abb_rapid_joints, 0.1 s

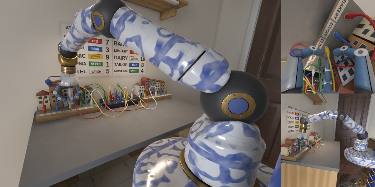R joints -33 54 -25 58 23 64 10, 655 228 65, 12 4 -99, 99 0 12, 26, tips 0 -20 133, 19 12 132, -18 10 133. Torso joints 492. Base. Camera -41 297 279, 79 -57 -25, -57 -82 4
MoveAbsJ [-33.0,54.2,-25.4,58.0,22.7,64.4,9.7], vmax, fine, tool0;
g_MoveTo 26.1;
Set_thumb [0.0,-20.4,132.7];
Set_index [19.2,11.7,132.4];
Set_middle [-17.7,9.9,132.6];
Set_torso [492.5];
Set_base [0.0,0.0,0.0];

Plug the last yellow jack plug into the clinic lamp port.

MoveAbsJ [-33.0,54.2,-25.4,58.0,22.8,64.4,9.6], vmax, fine, tool0;
g_MoveTo 25.7;
Set_thumb [0.0,-20.4,132.4];
Set_index [18.9,11.5,132.6];
Set_middle [-17.7,10.3,132.7];
Set_base [0.0,0.2,0.0];
